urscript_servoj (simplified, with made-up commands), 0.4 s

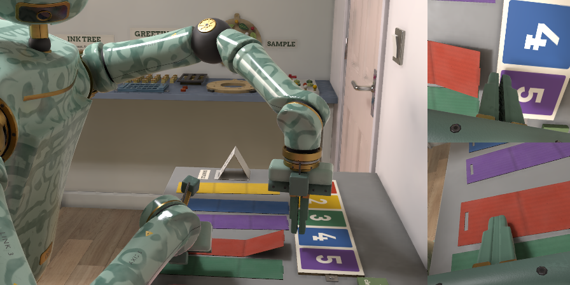R joints 58 40 -60 126 -122 61 -43, 431 9 709, -2 83 -56, 100 2 0, 0. L joints 131 3 -127 70 -80 78 115, 639 36 742, 0 0 -100, 99 -12 0, 3. Torso joints 101. Base. Camera 583 -962 1200, -10 95 -29, 99 10 0
right: servoj([1.0190, 0.6984, -1.0501, 2.1984, -2.1293, 1.0578, -0.7441])
right: rq_move(255)
left: servoj([2.2814, 0.0602, -2.2084, 1.2237, -1.4028, 1.3576, 2.0001])
left: rq_move(248)
set_torso([0.101])
set_base([0.000, 0.000, 0.0000])

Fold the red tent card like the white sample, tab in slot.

right: servoj([1.0199, 0.6959, -1.0580, 2.1915, -2.1379, 1.0638, -0.7429])
left: servoj([2.2723, 0.0540, -2.2141, 1.2044, -1.3978, 1.3542, 2.1150])
left: rq_move(240)
set_base([0.000, 0.000, -0.0001])
